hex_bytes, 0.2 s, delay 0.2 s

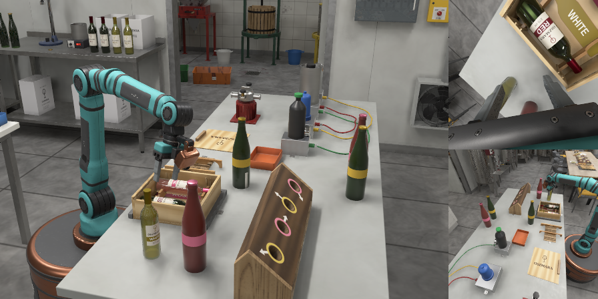R -203 733 1447, -20 96 -18, 70 27 66, 69. Base. Camera 938, 0 40 92, 100 0 0

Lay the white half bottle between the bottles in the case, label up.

63264A7466F985DA603BF800800800
